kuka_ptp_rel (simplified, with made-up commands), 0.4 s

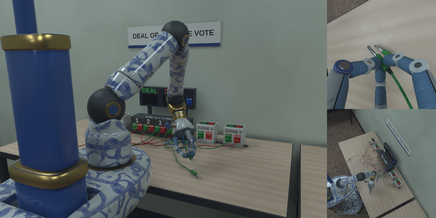R joints 32 47 33 113 126 -70 173, 381 -143 79, -41 -42 -81, 58 57 -59, 8, tips 0 -9 143, 12 5 145, -12 5 144. Torso joints 506. Base. Camera -576 -497 489, 88 43 -21, 43 -90 -2

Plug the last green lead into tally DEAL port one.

PTP_REL {A1 -10.82, A2 -5.50, A3 3.86, A4 8.75, A5 -7.86, A6 -2.27, A7 -3.60}
GRIP(0.0)
SET_index({index_x -1.1, index_y 1.0, index_z -0.1})
